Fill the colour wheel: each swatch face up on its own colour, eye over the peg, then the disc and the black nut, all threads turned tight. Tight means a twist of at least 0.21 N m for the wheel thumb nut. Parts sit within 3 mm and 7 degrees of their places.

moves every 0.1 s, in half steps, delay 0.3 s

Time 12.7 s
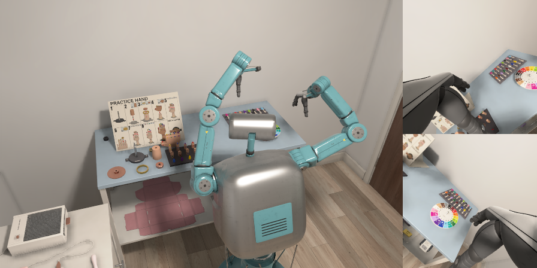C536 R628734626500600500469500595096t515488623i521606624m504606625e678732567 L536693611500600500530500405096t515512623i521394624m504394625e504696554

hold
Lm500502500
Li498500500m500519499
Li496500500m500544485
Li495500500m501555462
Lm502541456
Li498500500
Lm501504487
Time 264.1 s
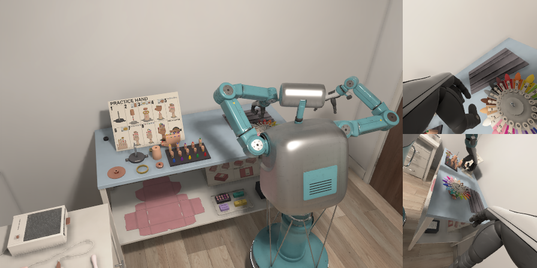C536 R682764672500600500406500535096t516489623i524605624m506602626e747751620 L577764658500600500555500416007t518469607i518437608m506456574e524699611

B505510512
B507517520
B509523527
B512529534
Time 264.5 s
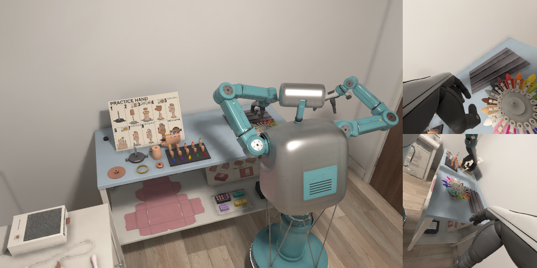C536 R680764673500600500406499534096t515488623i524606624m506607626e746751621 L575764657500600500556500417007t518469607i518437608m506456574e523699610

B514535540
L497502501 B516540547
B518545553
B519550558
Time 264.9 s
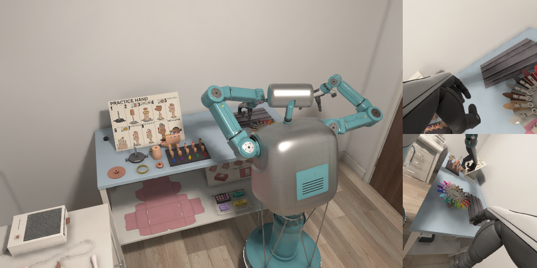C536 R657764679500600500403500526096t515488623i524606624m506607626e729751631 L554764654500600500563500422007t518469607i518437608m506456574e508699603

B520554562
B521558566
B522561570
B523563573
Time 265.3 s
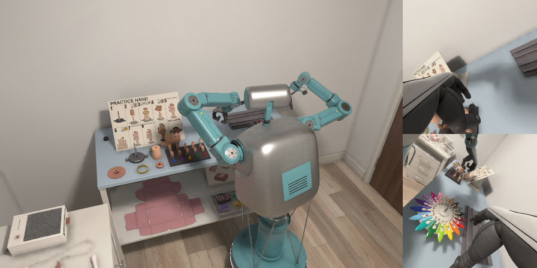C536 R612764683500600500400500509096t515488623i524606624m506607626e694751648 L515764642500600500575500434007t518469607i518437608m506456574e480700585

B524565575
B524566577
B524567578
B524567577
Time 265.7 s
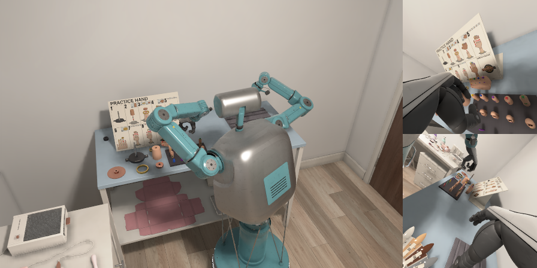C536 R555764678500600500401500487096t515488623i524606624m506607626e643751661 L469764616500600500588500452007t518469607i518437608m506456574e448700554

B524566576
B523565575
B523563573
B522560570
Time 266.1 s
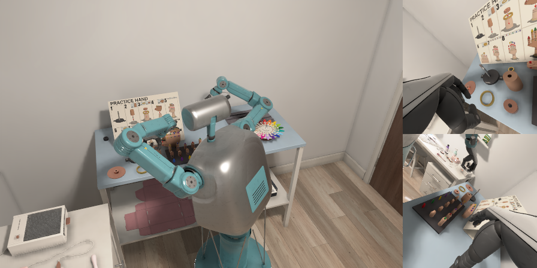C536 R495764658500600500407500464096t515488623i524606624m506607626e585751663 L426764578500600500597500474007t518469607i518437608m506456574e420700513

B521557566
B520553561
B519549557
L502500501 B517544552
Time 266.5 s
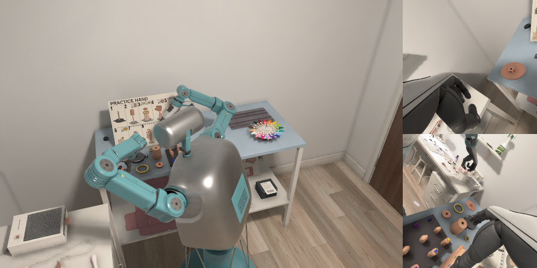C536 R445764627500600500417500444096t515488623i524606624m506607626e531751652 L396764534500600500600500496007t518469607i518437608m506456574e404700468

B515539546
L502500501500500500500 B513534539
B512528533
B510521526
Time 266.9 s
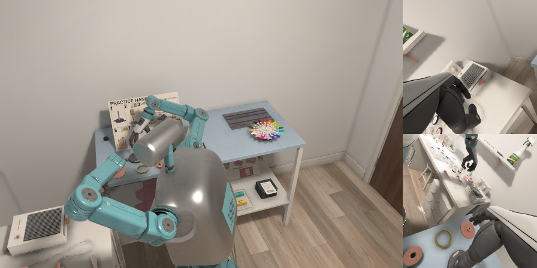C536 R412764597500600500427500431096t515488623i524606624m506607626e491751634 L379764496500600500599500513007t518469607i518437608m506456574e399700431

B507515519
L503498504 B504509511
B501504504
hold
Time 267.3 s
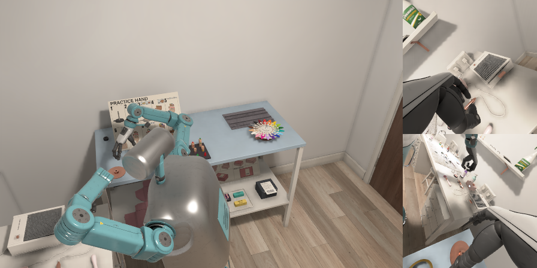C536 R396764577500600500434500425096t515488623i524606624m506607626e469751621 L373765474500600500598500522007t518469607i518437608m506456574e399700409

hold
hold
hold
hold
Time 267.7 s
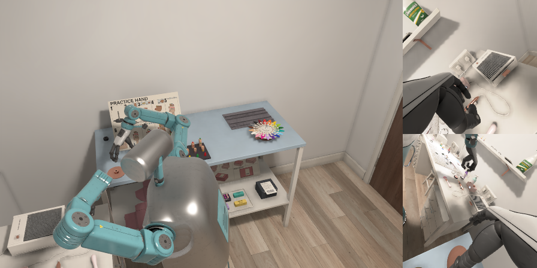C536 R395764575500600500435500424096t515488623i524606624m506607626e465751618 L373764471500600500597500523007t518469607i518437608m506456574e399700405

R497502501i500498500m500499499
R487510507500502500500t500506501i500491501m500494499
R473522513500506500500t500511502i500486501m500488500
R453542526500512500500t500512501i500486500m500487500
R436560532500516500500t500513500i500488500m500487500
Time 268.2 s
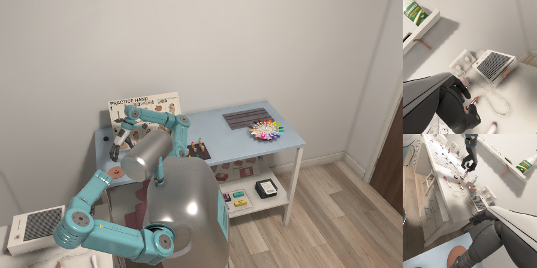C536 R394764575500600500435500424096t515488623i524605624m506606626e465751618 L373764471500600500597500523007t518469607i518437608m506456574e399700405

R433574535500520500500t500510500i500488500m500488500
R439582532500524500500t500511500i500487500m500488500
R460580522502520501500t500512500i500489500m500488500
R480572512501514503500t500510500i500495500m500489500
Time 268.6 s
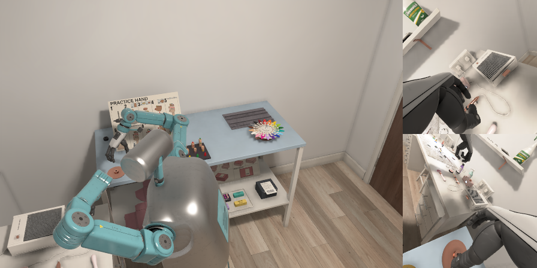C536 R385773580500600500430500429073t515501625i524588625m506592625e463749618 L373764471500600500597500523007t518469607i518437608m506456574e399700405

R494550504501508503500t500509500i500497500m500495500
R497530501t500503500m500496500
R500514500t500503500
Ri500498500
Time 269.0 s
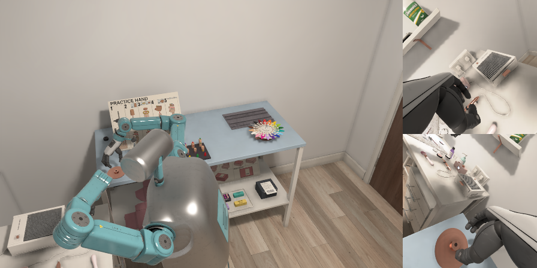C536 R376789585501600500420500439046t515515625i524575625m506577625e462749618 L373764471500600500597500523007t518469607i518437608m506456574e399700405

Rt500503499i500497500m500498500
Rt500501500i500500501m501500500
Ri500501500
Rm500501500
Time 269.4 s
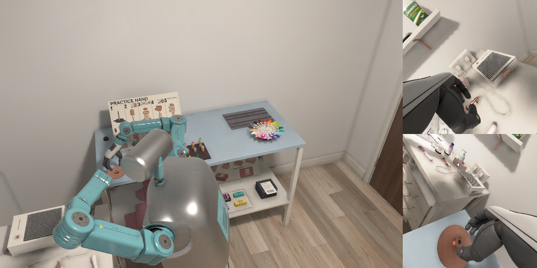C536 R376793585500600500420500441039t515519625i524573625m506573625e463750618 L373764471500600500597500523007t518469607i518437608m506456574e399700405

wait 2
R500514500
R500530500498500499500
R500534500
R500530500
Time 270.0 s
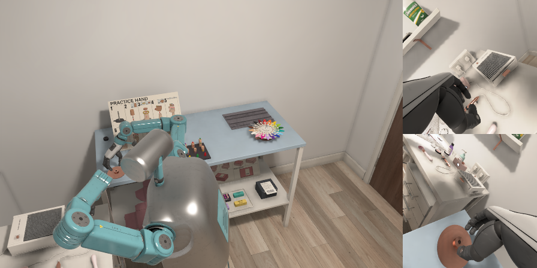C536 R376793585500600500420500441038t515520625i524573625m506573625e463750618 L373764471500600500597500523007t518469607i518437608m506456574e399700405

R500520500
R500512500
R500506500
hold
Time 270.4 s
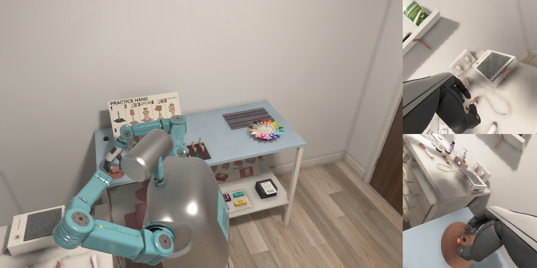C536 R376799585500600499420500440038t515520625i524573625m506573625e463751618 L373764471500600500597500523007t518469607i518437608m506456574e399700405

hold
Rt500504500i500498500m500497500
Rt500506500i500495500m500495500
Rt500506500
Rt500506500i500495500m500495500
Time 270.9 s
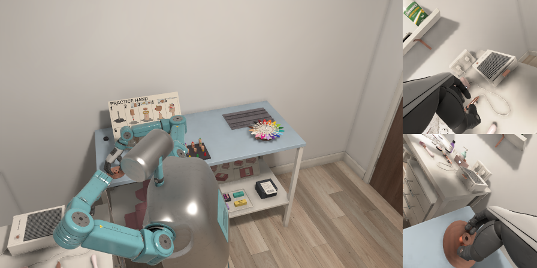C536 R376801585500600499420500441038t515520625i524573625m506573625e463751618 L373764471500600500597500523007t518469607i518437608m506456574e399700405

Rt500505500i500495500m500495500
Rt500505500i500495500m500495500
Rt500505500i500495500m500495500
Rt500500499i500495500m500498500
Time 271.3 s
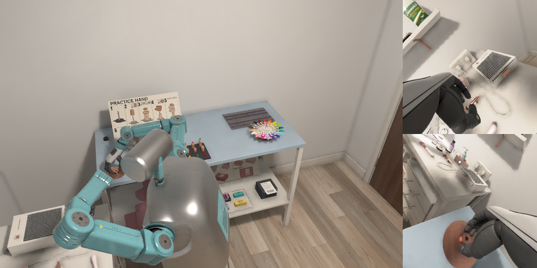C536 R376801585500600500420500441025t515527625i524567625m506567625e463751618 L373764471500600500597500523007t518469607i518437608m506456574e399700405

Ri500497500m500501500
Rt500506498i500499499m500498499
Rt501512498i499498499m500496499
Rt501509499i499499499m500497499
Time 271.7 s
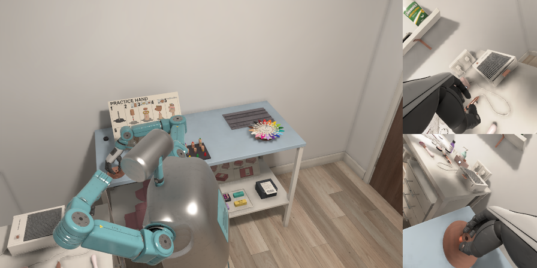C536 R376801585500600499420500441020t515528625i524562626m506564626e463751618 L373764471500600500597500523007t518469607i518437608m506456574e399700405

R500498500 L497500496
R500486500i500497499m500496498 L486500484500502500500
R501468498 L468500466500504500500
R507436495t500506498 L445500440500508500500
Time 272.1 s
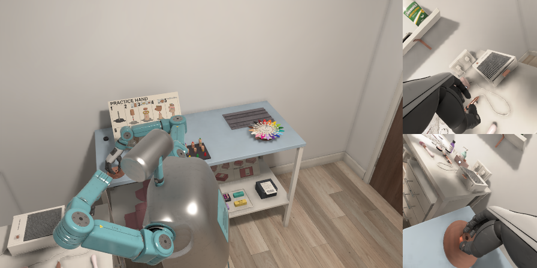C536 R376801585500600499420500440018t515530625i524563625m506564626e463751618 L373764471500600500597500523007t518469607i518437608m506456574e399700405

R516412490m500496499 L427500418500510500500
R536400482t500507498 L419500407500510500500e520538413
R557402473t500508498i499497499 L418500406500510500500
R570408468m500495498 L417500408499512502500
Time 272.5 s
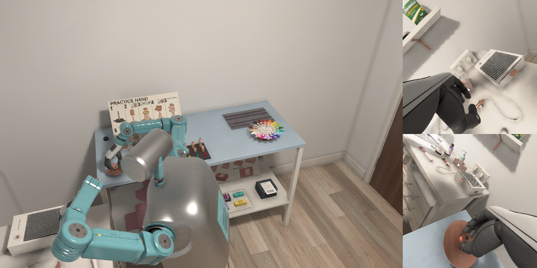C536 R377791584500600499420500440018t516530625i524563625m506564625e463751618 L364764462500600500598500519007t518469607i518437608m506456574e399703397

R572420465 L415502407499512502500
R560440470e509502500 L415500407499510502500
R542462479e507496499 L419498409499510502500e515528467
R522482489 L429500419499510502500
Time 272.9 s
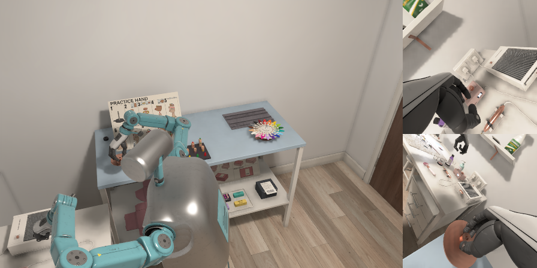C536 R389771578499600500420499441018t515530624i524563625m506564625e466754618 L346764442500600500599500511007t518469607i518437608m506456574e403712380

L442500434500508500500
L465500462
hold
L500498500
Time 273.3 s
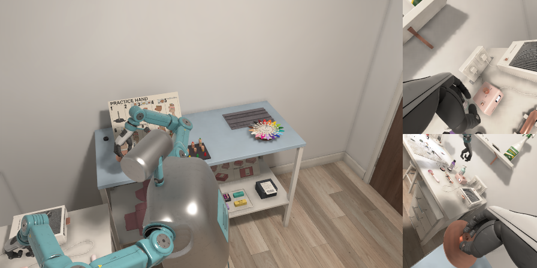C536 R396764575500600500420500441018t515530624i524563625m506564625e468754618 L330764424500600500600500504007t518469607i518437608m506456574e406719372

L502498501499500502500
L500500500
Lt500503504i499496505m500500504
Lt500514514i498483515m499495523
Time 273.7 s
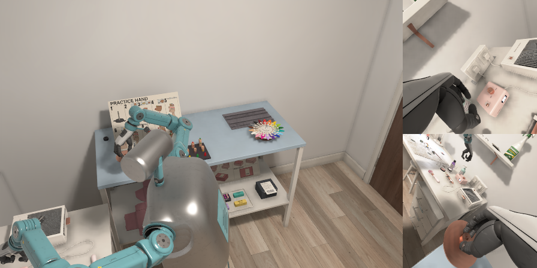C536 R396764575500600499420500441018t515530624i524563625m506564625e468754618 L327764421500600500600500503007t518469607i518437608m506456574e406721372

Lt501530518i503468517m497472544
Lt500534512i506465509m498448544
Lt498527503i506479501m498447526
Lt497515499i504491499m503466507
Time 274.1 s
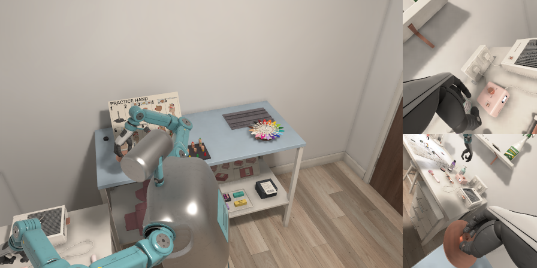C536 R396764575500600499420500441018t515530624i524563625m506564625e468754618 L327764421500600500600500503022t518477616i516425620m506455589e406721372

Lt498508498i502496499m503483500
Lt499504499
hold
B500499497
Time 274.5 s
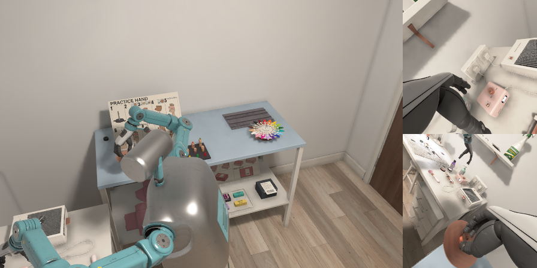C536 R396764575500600499420500441018t515530624i524563625m506564625e468754618 L327764421500600500600500503096t516510624i523396625m505400626e406721372

Lm500499500 B502498491
B504496481
B507494472
B509493463
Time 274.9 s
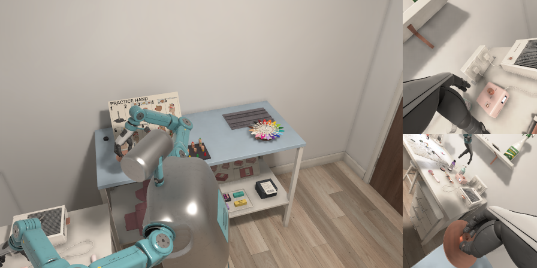C536 R397764575500600499419500441018t515530624i524563625m506564625e468754618 L327764422500600500600500502096t515512623i524395624m506394625e405721372

B510491455
B511489447
B513488441
B514487435
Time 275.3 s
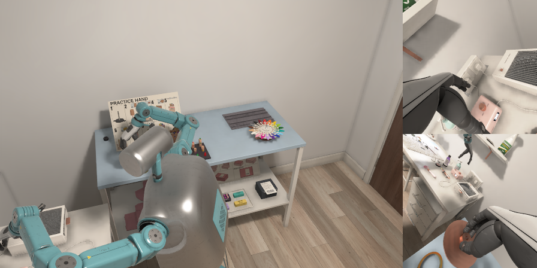C536 R403764587500600499414500449018t515530624i524563625m506564625e477754622 L319764441500600500600500493096t515512623i524395624m506394625e394721382

B515486430
B516484425
B517484422
B517484421
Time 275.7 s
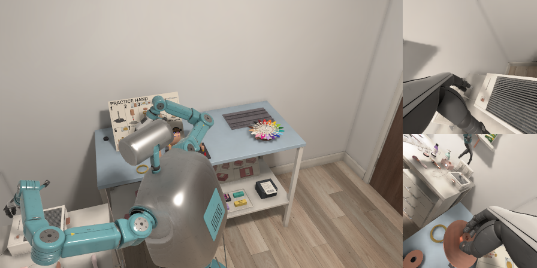C536 R420764607500600499406500466018t515530624i524563625m506564625e497754628 L309764480500600500597500474096t515512623i524395624m506394625e373721406

B517483420
B517483420
R502500501 B517484422
B516485425
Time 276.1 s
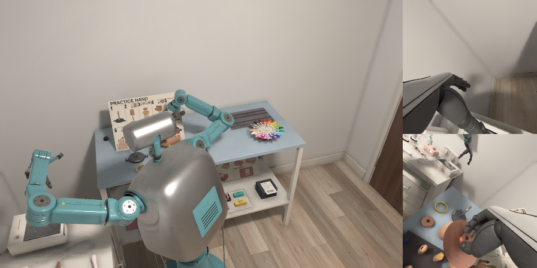C536 R445764628500600499401500490018t515530624i524563625m506564625e525754630 L308764531500600500588500452096t515512623i524395624m506394625e352721444

B515485428
B514486433
B513487439
R498498499501500498500 B512489445
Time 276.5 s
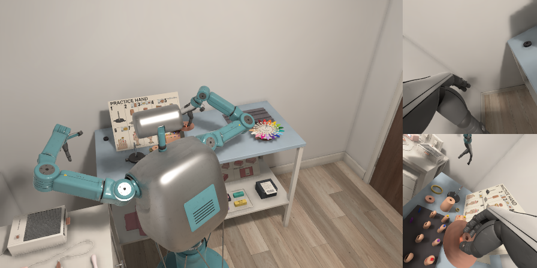C536 R475764643500600499401500513018t515530624i524563625m506564625e553754625 L318764581500600500574500432096t515512623i524395624m506394625e341721486

B511491452
L500500500 B509492460
B507494469
R501500498 B505495478
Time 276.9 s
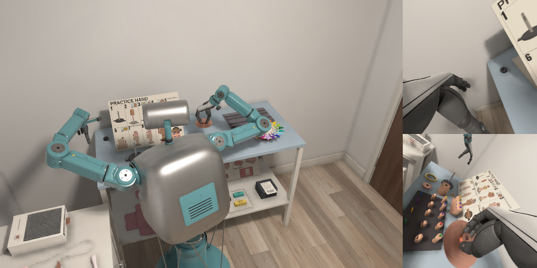C536 R500764649500600500405500531018t515530624i524563625m506564625e575754617 L335764616500600500560500420096t515512623i524395624m506394625e340721521

B503497487
hold
hold
L499510520500506500500t500499500i500503501m500501500 B500500500
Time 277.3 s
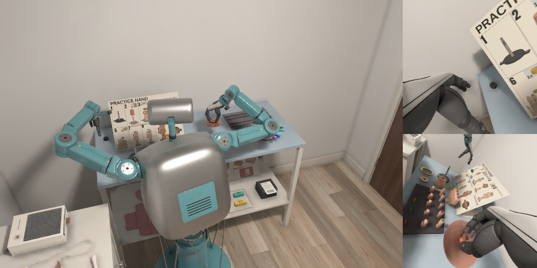C536 R512764650500600500408500539018t515530624i524563625m506564625e585754611 L345764632500600500553500415096t515512623i524395624m506394625e342721539

L500522547500516500500t500494502i500509501m500507500
L501542577500528500500t500488501i500514501m500512500
L500556597500538500500t500485501i500512500m500512500
L500568606500550500500t500488500i500510500m500512500
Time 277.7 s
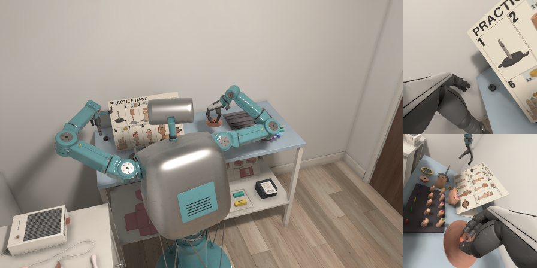C536 R513764650500600500408500540018t515530624i524563625m506564625e586754610 L345765636500600500550500413096t515512623i524396625m506394625e342721541

L500578601502556501500t500490500i500511500m500512500
L499586576504554502500t500488500i500511500m500512500
L499584546503548499500t500488500i500510500m500512500
L498564521503530499500i500505500m500505500e514544530
